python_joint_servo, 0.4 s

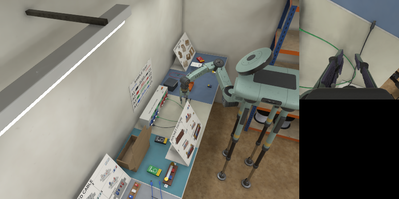R joints 64 109 -83 122 109 -86 124, 622 1 77, 0 0 -100, -91 -41 -1, 33. Torso joints 601. Base. Camera 232 1380 1517, 34 -63 -70, -91 -41 -8
arm.servo_j([1.119, 1.897, -1.446, 2.135, 1.910, -1.494, 2.167])
arm.gripper.move(0.033)
torso.move(0.601)
base.move(0.000, 0.000, 0.000)

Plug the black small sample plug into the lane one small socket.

arm.servo_j([1.384, 1.891, -1.449, 2.220, 1.898, -1.468, 2.252])
